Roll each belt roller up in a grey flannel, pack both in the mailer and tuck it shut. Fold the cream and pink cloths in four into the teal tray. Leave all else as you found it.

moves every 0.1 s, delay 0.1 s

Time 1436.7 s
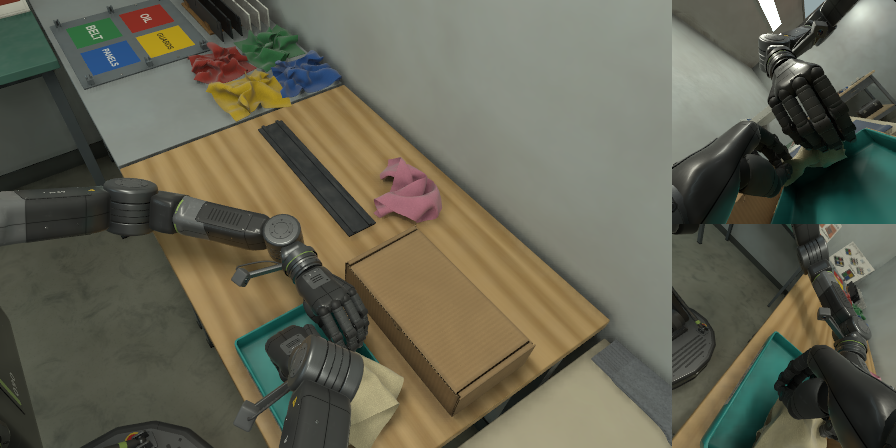C549 R483693338509600500445505584000t515552620i521556625m503557625r487552622l472554610e484623246 L502693351540567437464575556000t516453621i521439625m504445624r487446622l472445610e402679417

R490504513499500499500 L490504512502500501500
R490504512 L491504512
R491503512499500499500 L491503511502500501500
R491503512 L492503512502500501500
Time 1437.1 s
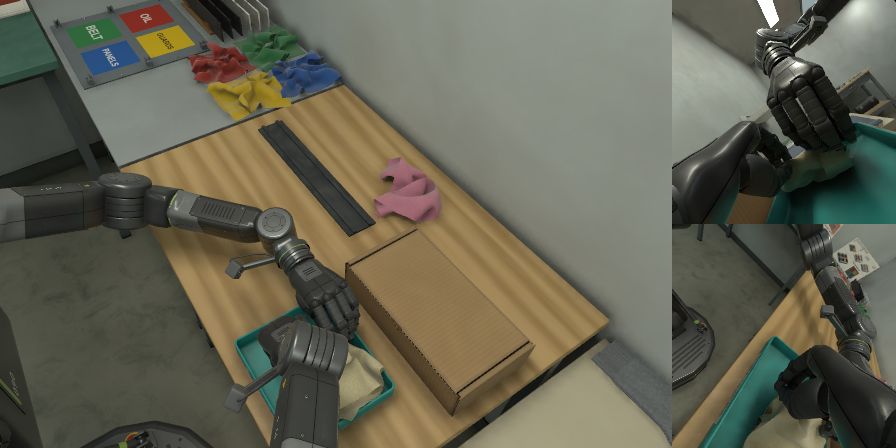C549 R480695343510600498445506584000t515552620i521556625m503557625r487552622l472554610e486621252 L498695356540569439463573558000t516453621i521439625m504445624r487446622l472445610e398679420

R492503511499500499500 L492502511502500501500
R492503510 L492502510502500502500
R492503510 L492503510502500502500
R492503510499500499500 L493503510503500501500e496494508
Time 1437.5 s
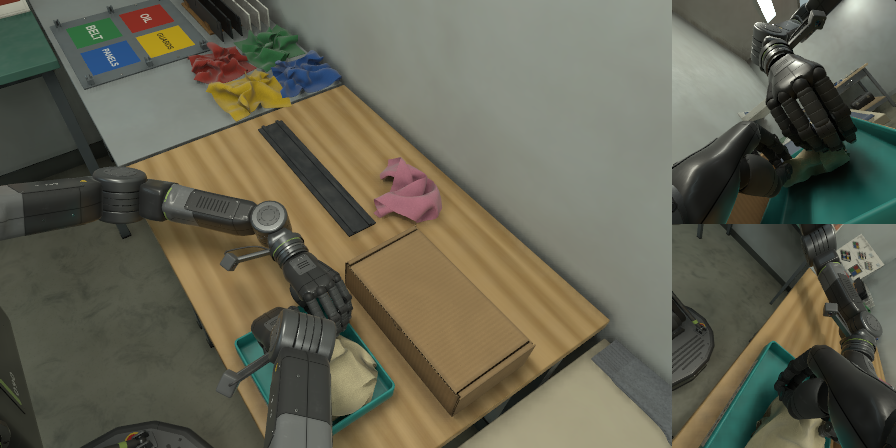C549 R477697348510599498446508584000t515552620i521556625m503557625r487552622l472554610e487620258 L496697360538571441461570560000t516453621i521439625m504445624r487446622l472445610e396678423

R492504510 L493503510503500502500
R493504510 L493503509503501502500
R493504509 L493504508503500502500
R494503507499501499500 L495503506503500501500
